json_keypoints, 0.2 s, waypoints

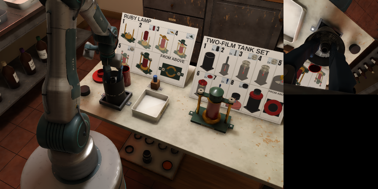R 446 140 128, -2 6 -100, -29 95 7, 32. Base. Camera -276 -473 945, 61 37 -70, 49 -87 -5
{"arm": {"points": [448.6, 132.6, 247.6, 453.5, 115.6, 126.2, 438.5, 164.9, 129.6]}, "base": [0.0, 0.0, 0.000]}

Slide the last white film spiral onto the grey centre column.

{"arm": {"points": [449.1, 132.6, 246.5, 456.2, 108.3, 124.6, 436.7, 171.9, 129.0]}, "base": [0.2, -0.2, 0.000]}
